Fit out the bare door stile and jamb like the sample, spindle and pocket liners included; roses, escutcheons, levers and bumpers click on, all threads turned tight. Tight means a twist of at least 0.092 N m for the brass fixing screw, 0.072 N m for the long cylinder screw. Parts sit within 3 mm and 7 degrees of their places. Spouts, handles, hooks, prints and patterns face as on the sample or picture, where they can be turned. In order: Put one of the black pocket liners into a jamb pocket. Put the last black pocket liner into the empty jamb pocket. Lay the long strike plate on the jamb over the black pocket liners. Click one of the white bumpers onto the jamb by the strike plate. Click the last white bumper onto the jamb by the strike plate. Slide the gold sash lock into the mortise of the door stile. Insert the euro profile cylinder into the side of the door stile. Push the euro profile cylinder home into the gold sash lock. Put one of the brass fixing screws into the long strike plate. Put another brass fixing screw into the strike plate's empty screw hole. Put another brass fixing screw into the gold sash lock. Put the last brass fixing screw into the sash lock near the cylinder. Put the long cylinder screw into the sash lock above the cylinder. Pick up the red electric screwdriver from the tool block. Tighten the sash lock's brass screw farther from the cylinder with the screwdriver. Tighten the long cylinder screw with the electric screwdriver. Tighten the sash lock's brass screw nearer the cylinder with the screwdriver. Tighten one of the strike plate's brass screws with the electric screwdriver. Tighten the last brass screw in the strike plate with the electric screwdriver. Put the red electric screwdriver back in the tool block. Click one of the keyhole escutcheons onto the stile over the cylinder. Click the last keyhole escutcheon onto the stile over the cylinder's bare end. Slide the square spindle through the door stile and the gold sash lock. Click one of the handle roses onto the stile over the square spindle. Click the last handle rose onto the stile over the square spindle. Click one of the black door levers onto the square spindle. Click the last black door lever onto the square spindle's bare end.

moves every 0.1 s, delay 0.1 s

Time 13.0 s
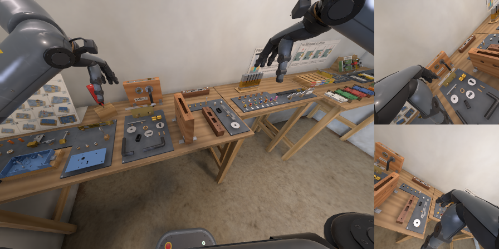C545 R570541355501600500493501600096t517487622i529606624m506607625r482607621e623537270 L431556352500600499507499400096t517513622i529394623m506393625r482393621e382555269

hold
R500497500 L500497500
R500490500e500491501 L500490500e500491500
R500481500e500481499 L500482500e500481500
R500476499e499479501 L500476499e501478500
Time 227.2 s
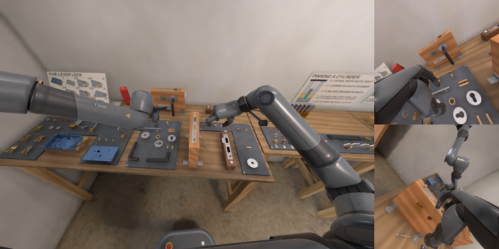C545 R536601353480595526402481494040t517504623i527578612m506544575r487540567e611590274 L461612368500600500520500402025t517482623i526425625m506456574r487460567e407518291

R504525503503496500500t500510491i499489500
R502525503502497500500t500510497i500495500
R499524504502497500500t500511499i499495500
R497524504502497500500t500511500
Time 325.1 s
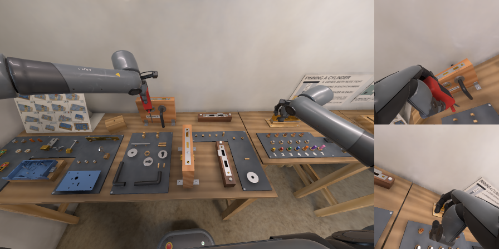C545 R624611375500600499532500595008t518529608i525563609m506544575r487540566e626567262 L446587385501600499524499403035t517479623i526427624m506428625r486457556e402519287

L446497509500495500500e488504490
L446497509500494500500e490504491
L446498508500494500500e492504493
L446497508501495500500e493504495
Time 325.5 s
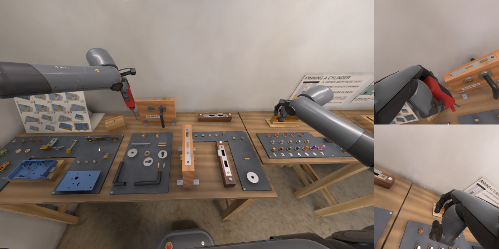C545 R624611375500600499532500595008t518529608i525563609m506544575r487540566e626567262 L426587389501600499531499405035t517479623i526427624m506428625r486457556e397521283

L446496509501495501500
L446497509500494501500
L449499508500494500500
L456503507500495500500
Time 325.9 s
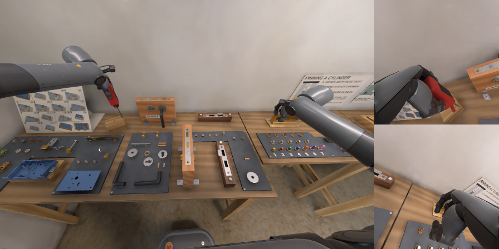C545 R624611375500600499532500595008t518529608i525563609m506544575r487540566e626567262 L403586392501600499538499408035t517479623i526427624m506428625r486457556e395523281

L467508505
L482510502501498501500
L495509500
L500505500e501500501
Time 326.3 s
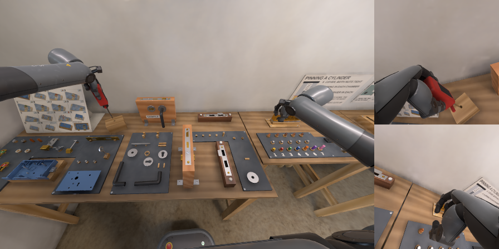C545 R624611375500600499532500595008t518529608i525563609m506544575r487540566e626567261 L385590395501600499544499410035t517479623i526427624m506428625r486457556e395527283

L501502500500500500500e502499502
L500500500e501499501
Le500500500
hold
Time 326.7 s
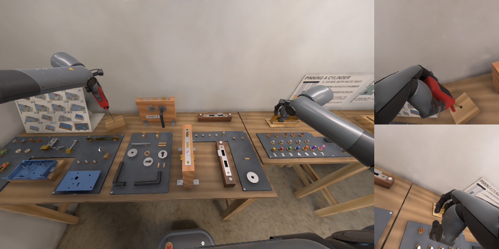C545 R623611375500600499532500595008t518529608i525563609m506544575r487540566e626567262 L385592395500600499545499411035t517479623i526427624m506428625r486457556e395528284

hold
hold
L501498499
hold
L501500499
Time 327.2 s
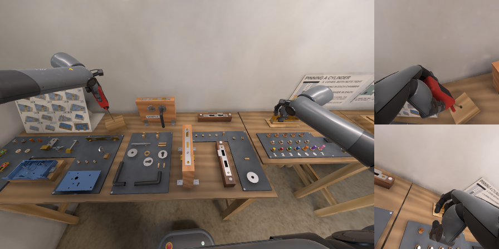C545 R624611375500600499532501595008t518529608i525563609m506544575r487540566e626567262 L385592395500600499545499411035t517479623i526427624m506428625r486457556e395528284

L502503500500499500500
L503504500500498501500
L503503500
L503502500
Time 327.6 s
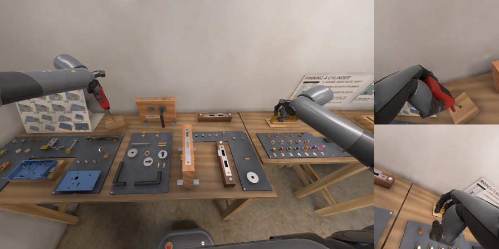C545 R624611375500600499532500595008t518529608i525563609m506544575r487540566e626567262 L385593395500600499546499411035t517479623i526427624m506428625r486457556e395528284

L501500499501499500500
L500499499
L500498499500500500500
hold
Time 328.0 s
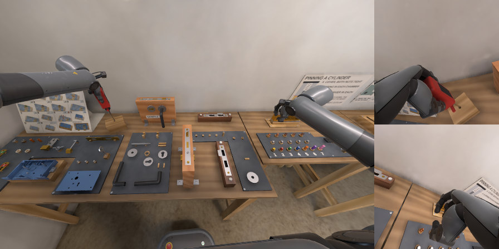C545 R624611375500600499532500595008t518529608i525563609m506544575r487540566e626567262 L386594395500600500547500412035t517479623i526427624m506428625r486457556e395528284

hold
hold
L500500500
L499501500
L499501501
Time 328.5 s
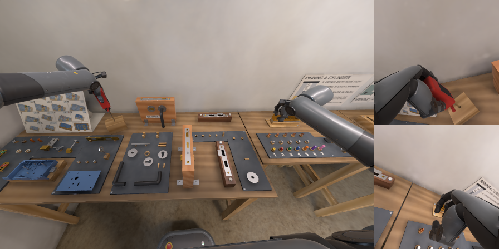C545 R624611375500600499532500595008t518529608i525563609m506544575r487540566e626567262 L386595396500600500547500412035t517479623i526427624m506428625r486457556e395528284

L499500501
hold
L500499499
L500500499
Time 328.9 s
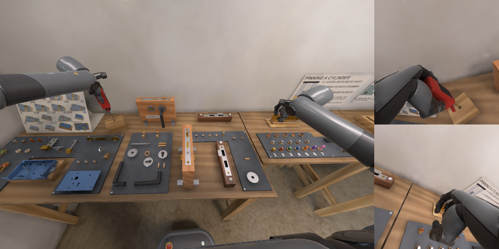C545 R624611375500600499532501595008t518529608i525563609m506544575r487540566e626567262 L386595396500600500547500412035t517479623i526427624m506428625r486457556e396529285

hold
L500501500
L501503500
L501504499
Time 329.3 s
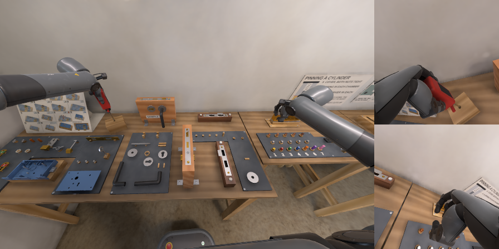C545 R624611375500600499532500595008t518529608i525563609m506544575r487540566e626567262 L385596396500600500547500412035t517479623i526427624m506428625r486457556e396529285

L501504499
hold
hold
hold
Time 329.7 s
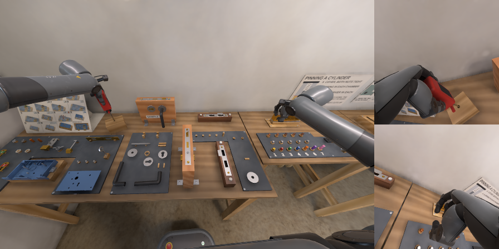C545 R624611375500600499532500595008t518529608i525563609m506544575r487540566e626567262 L386598396500600500547500412035t517479623i526427624m506428625r486457556e395530285

L500505499
L500512499
L500518499e502504504
L500519500
L501517500
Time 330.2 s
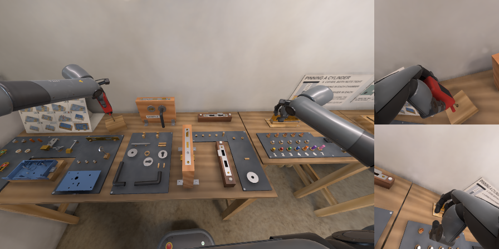C545 R624611375500600499532500595008t518529608i525563609m506544575r487540566e626567262 L386603396500600500547500412035t517479623i526427624m506428625r486457556e396531286

L501513499
L500507499
hold
hold
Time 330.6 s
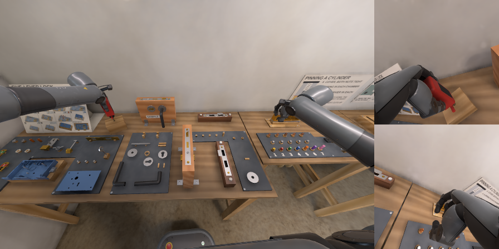C545 R624611375500600499532501595008t518529608i525563609m506544575r487540566e626567262 L386609396499600500547500412035t517479623i526427624m506428625r486457556e396534287

hold
L500499499
L500501499
L500503499
L501503500
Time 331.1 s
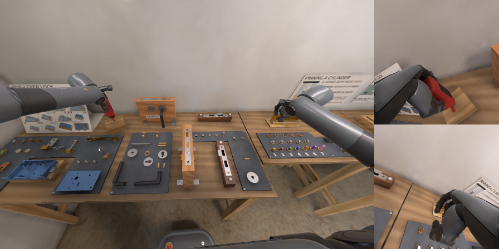C545 R624611375500600499532501595008t518529608i525563609m506544575r487540566e626567262 L385610396499600500547500412035t517479623i526427624m506428625r486457556e396534287

L501502500
L500501500
L500502499
hold
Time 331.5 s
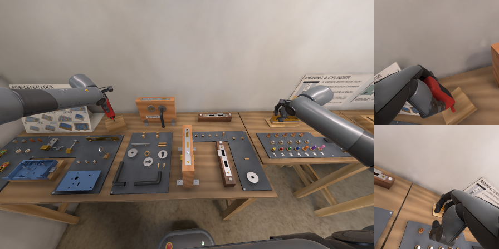C545 R623611375500600499532500595008t518529608i525563609m506544575r487540566e625567262 L385611396499600500547500412035t517479623i526427624m506428625r486457556e396535288

L500499500
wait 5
L500500500t503474493i500513497m499513496
Lt500499500i500501500m500501500
Lt500501500i500499500m500499500
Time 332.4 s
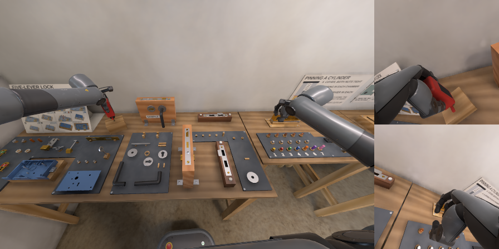C545 R624611375500600499532500595008t518529608i525563609m506544575r487540566e626567262 L386611396499600500547500412035t517479623i526427624m506428625r486457556e396535287

Lt500501500i500498500m500498500
Lt500501500i500498500m500498500
Lt500501500i500497500m500498500
Lt500508499i501492500m500492500r500502504
